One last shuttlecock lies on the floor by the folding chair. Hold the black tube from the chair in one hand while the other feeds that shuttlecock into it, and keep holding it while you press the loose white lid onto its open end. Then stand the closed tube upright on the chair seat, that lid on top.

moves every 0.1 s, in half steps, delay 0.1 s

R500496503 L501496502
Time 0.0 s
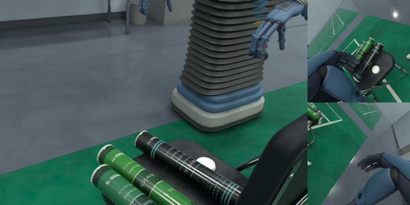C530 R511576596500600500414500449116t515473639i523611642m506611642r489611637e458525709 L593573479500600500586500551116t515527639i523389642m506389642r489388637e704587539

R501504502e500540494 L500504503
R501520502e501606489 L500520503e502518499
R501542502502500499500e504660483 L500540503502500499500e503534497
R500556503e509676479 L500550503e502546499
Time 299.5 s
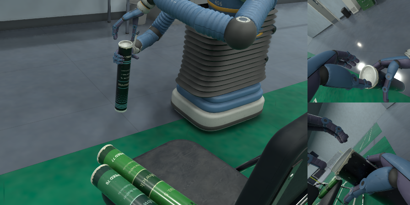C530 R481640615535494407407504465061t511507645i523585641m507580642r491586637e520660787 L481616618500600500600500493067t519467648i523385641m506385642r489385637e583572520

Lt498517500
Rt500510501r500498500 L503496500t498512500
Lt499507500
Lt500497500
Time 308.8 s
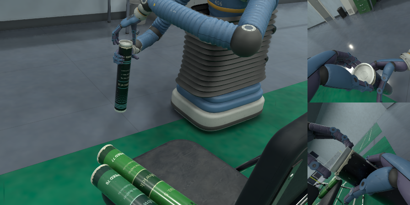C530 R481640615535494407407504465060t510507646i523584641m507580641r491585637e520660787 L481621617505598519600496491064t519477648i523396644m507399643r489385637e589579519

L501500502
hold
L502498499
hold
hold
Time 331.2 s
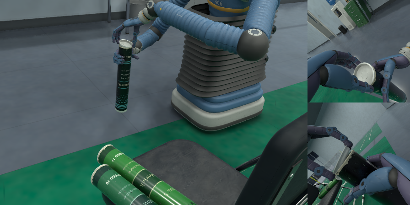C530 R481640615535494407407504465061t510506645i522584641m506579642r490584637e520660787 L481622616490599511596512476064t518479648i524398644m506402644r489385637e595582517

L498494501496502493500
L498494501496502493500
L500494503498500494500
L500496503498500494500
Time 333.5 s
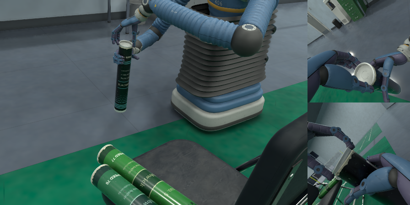C530 R481640615535494407407504465062t509505645i522584641m507580642r490584637e520660787 L480622616500600507597502475063t518479648i524399644m506402644r489385637e589578518

L498494501
L498494501497500497500
L498494501496500495500
L500492503496500495500
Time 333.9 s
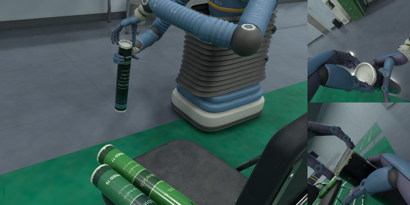C530 R481640615535494407407504465062t509505645i522584641m507580642r490584637e520660787 L480622616501600506597501475063t518479648i524399644m506403644r489385637e588578519

L501492502496500495500
Rt502511501m501499499r499498500 L501492502495500494500
L500494503495500494500
L500494503495500497500
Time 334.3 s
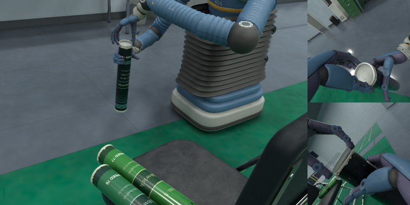C530 R481640615535494407407504465062t509505645i521584641m507580642r490584637e520660787 L480621616505600503597496475063t519479648i524399644m506403644r489385637e586576520

L501494502495500497500
L501494502494500500500
L501496502494500502500
L501498502494498502500
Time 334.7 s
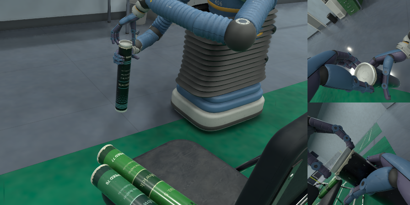C530 R481640615535494407407504465063t510504644i521584641m507580641r489584637e520660787 L480621616507600499597493475063t519479648i524399644m506403644r489385637e583574521

L501496502493498501500
L503496503493500501500e490492503
L503498503493500504500e493492504
L503496503493500504500
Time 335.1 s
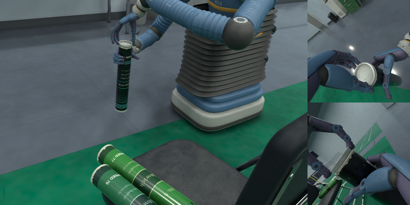C530 R481640615535494407407504465063t510504644i521584641m507580641r489584637e520660787 L480621616506600494597493476063t519479648i524399644m506403644r489385637e581573521

Rt500512502m500499500 L503496503494498502500
L501498502494498502500
L503498500493500504500
L501496502494500502500
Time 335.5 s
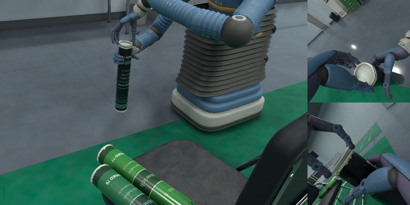C530 R481641615535494407407504465061t509506645i521584641m507580642r489584637e520660787 L480621617504599490597494478063t519479648i524399644m506403644r489385637e580572522

L503496503496500501500
hold
L503498500498500501500
hold
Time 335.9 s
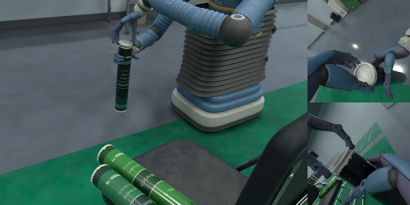C530 R481640615535494407407504465061t509506645i521584641m507580642r489584637e520660787 L480621617503599486597494478063t519479648i524399644m506403644r489385637e579571522

hold
L500496500
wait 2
L501496502
hold
L501496502502500499500
L501496502503500497500
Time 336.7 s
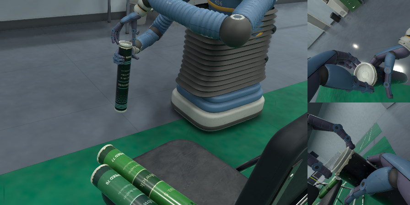C530 R481640615535494407407504465061t509506645i521584641m507580642r489584637e520660787 L480621617502599486597495478063t519479648i524400644m506403644r489385637e579571522

L500498500
L500498500504500499500
L500498500504500499500
L502498499504500499500
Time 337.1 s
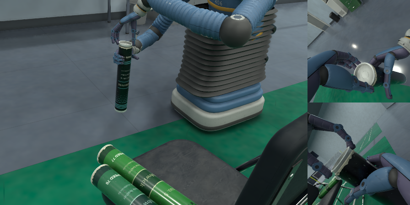C530 R481640615535494407407504465061t509506645i521584641m507580642r489584637e520660787 L480621617504599488597494478063t519479648i524400644m506403644r489385637e579572522

L502496499504500499500
L502496499
L500496500502500499500
L500498500502500499500
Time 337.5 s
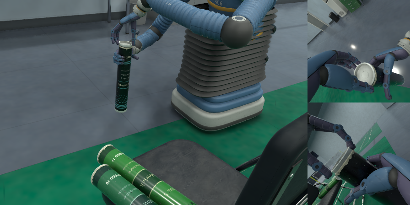C530 R481640615535494407407504465061t509506645i521584641m507580642r489584637e520660787 L480621617504599491597494478063t519479648i524400644m506403644r489385637e580572522

L502498499503500500500
hold
hold
hold
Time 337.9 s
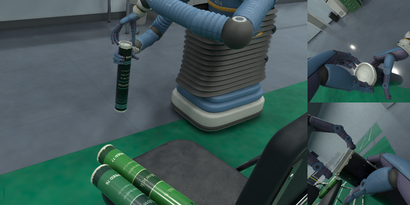C530 R481640615535494407407504465061t509506645i521584641m507580642r489584637e520660787 L480622617505600492597494477063t519479648i524400644m506403644r489385637e581573522

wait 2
L500496500502500499500
hold
L500498500502502496500
hold
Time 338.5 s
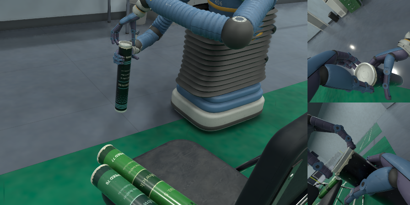C530 R481640615535494407407504465061t509506645i521584641m507580642r489584637e520660787 L480621617505600493597493477063t519479648i524400644m506403644r489385637e581573522

L501496502502500499500
L503496500502500499500
L502498499503500497500
hold
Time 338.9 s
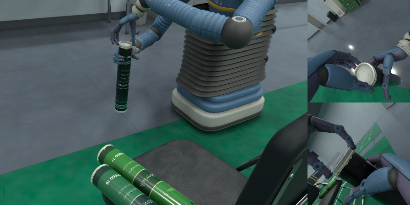C530 R481640615535494407407504465061t508506645i521584641m507580642r489584637e520660787 L480621617507600494597491477063t519479648i524399644m506403644r489385637e580573522

L500498500502500499500
L500498500502500499500
hold
hold
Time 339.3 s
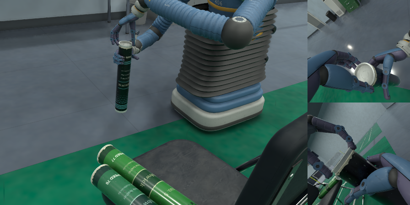C530 R481640615535493407407504465061t508506645i521584641m507580642r489584637e520660787 L480622617509600496597491477063t519479648i524399644m506403644r489385637e581573522

hold
Li499496500
Rt502509501 Li499495499
Li499494499
Li500497500
Li501500501
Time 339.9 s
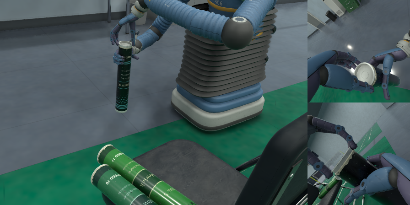C530 R481640615535493407407504465061t509506645i521584641m507580642r489584637e520660787 L480622617509600496597491477065t519479648i523394643m506403644r489385637e581573522

Li501500501
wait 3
L503498500500504500500
L503498500500506500500
L500498500500506500500
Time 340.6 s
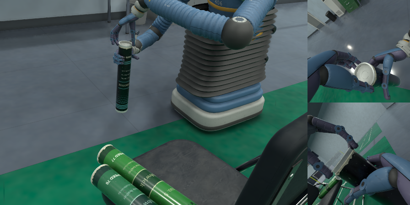C530 R481640615535493407407504465061t509506645i521584641m507580642r489584637e520660787 L480622617509600496596491475066t519479648i524393644m506403644r489385637e581573522

L500496500500506500500
hold
hold
hold
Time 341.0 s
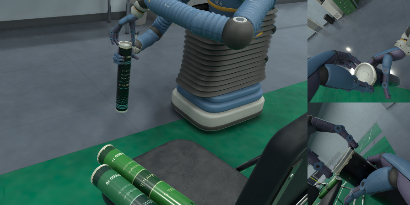C530 R481640615535493407407504465061t509506645i521584641m507580642r489584637e520660787 L479622617508600495596491472066t519479648i524393644m506403644r489385637e581573522

Lt500498500i499497499m500494500
hold
Lm500494500
Li500498499m500494500
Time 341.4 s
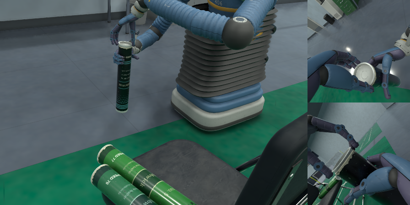C530 R481640615535493407407504465061t509506645i521584641m507580642r489584637e520660787 L480622617508600495595491472070t519479648i523390643m506397644r489385637e581573522

Lm500494500
Rt500510501m501499500 Lm500495500
hold
hold
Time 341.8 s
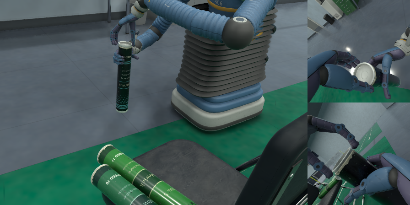C530 R481640615535494407407504465061t509506645i521584641m508580642r489584637e520660787 L480622617508600495595491472074t519479648i523389642m506391644r489385637e581573522

hold
L503498500
L504498499
L507496499500500503500
L506496500498500504500
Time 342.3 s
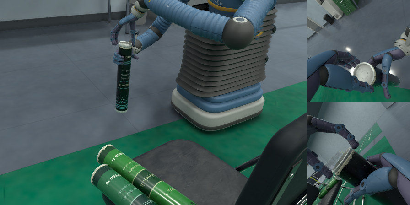C530 R481640615535494407407504464061t509506645i521584641m508580642r489584637e520660787 L480622616508600495595491472074t519478648i523389642m506390644r489385637e581573521

L504496502498500507500
L503496503497500508500
L504496502497500508500
L503498503497500508500
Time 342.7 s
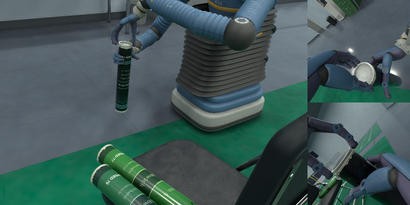C530 R481640615535494407407504465061t509506645i521584641m508580642r489584637e520660787 L480622617504600494596495472073t519478648i523389642m506390644r489385637e583574521

L503498503498500507500
Lt500499500e502500499
L501496502500500503500
hold
